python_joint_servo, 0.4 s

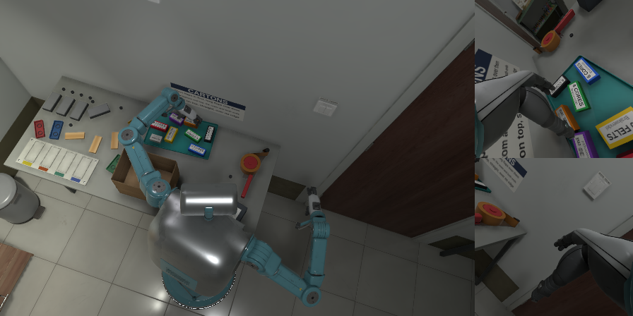R joints 3 58 27 133 72 -66 4, 460 -329 192, 31 14 -94, 85 39 34, 96, tips 15 -12 123, 21 106 124, 4 106 126. L joints 85 65 -67 77 106 -78 -67, 542 408 128, 6 16 -99, -28 95 13, 90, tips 15 6 125, 21 -100 126, 4 -98 126. Torso joints 227. Base. Camera -189 -176 1758, 38 14 -91, 51 -86 8
right.servo_j([0.058, 1.014, 0.467, 2.326, 1.250, -1.152, 0.073])
right.gripper.move(0.096)
right.move_thumb(0.015, -0.012, 0.123)
right.move_index(0.021, 0.106, 0.124)
right.move_middle(0.004, 0.106, 0.126)
left.servo_j([1.476, 1.136, -1.171, 1.349, 1.846, -1.369, -1.169])
left.gripper.move(0.090)
left.move_thumb(0.015, 0.006, 0.125)
left.move_index(0.021, -0.100, 0.126)
left.move_middle(0.004, -0.098, 0.126)
torso.move(0.227)
base.move(0.000, 0.000, 0.000)

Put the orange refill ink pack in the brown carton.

right.servo_j([0.059, 1.015, 0.465, 2.325, 1.250, -1.152, 0.073])
right.move_thumb(0.015, -0.013, 0.124)
right.move_index(0.021, 0.105, 0.124)
right.move_middle(0.004, 0.106, 0.125)
left.servo_j([1.469, 1.111, -1.170, 1.289, 1.842, -1.371, -1.225])
left.gripper.move(0.091)
left.move_middle(0.004, -0.100, 0.125)
